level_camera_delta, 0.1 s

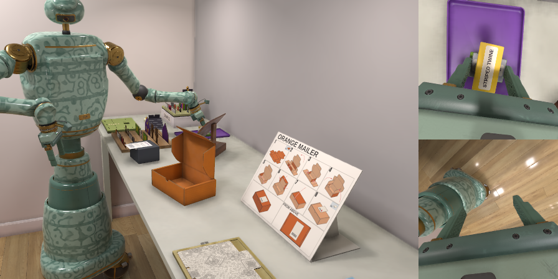R -603 544 1453, 13 98 12, 4 12 -99, 90. L -8 610 2197, 45 88 11, 23 0 -97, 61. Base. Camera 1456, 1 30 96, 100 -3 0

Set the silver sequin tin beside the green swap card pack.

R500500500 L499505500500500500498 B500500500
